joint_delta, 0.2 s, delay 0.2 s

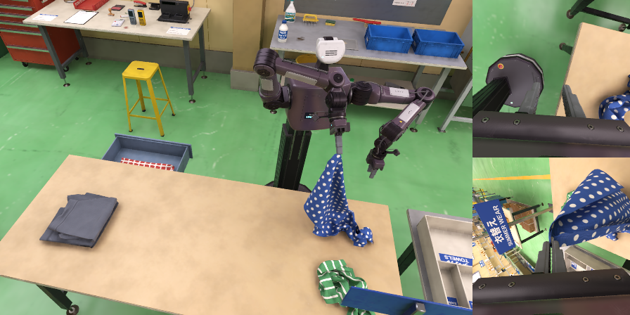R joints 156 18 -110 115 -71 8 107, 496 -30 1323, 76 -2 -65, -64 19 -74, 2. L joints 90 81 -104 136 -78 -12 43, 319 290 961, 6 0 -100, 98 -18 6, 36. Torso joints 797. Base. Camera 1354 -541 2217, -69 8 -72, 10 99 1

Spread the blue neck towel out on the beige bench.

R551537515466479479373502 L500501500500499501500500 B500500500
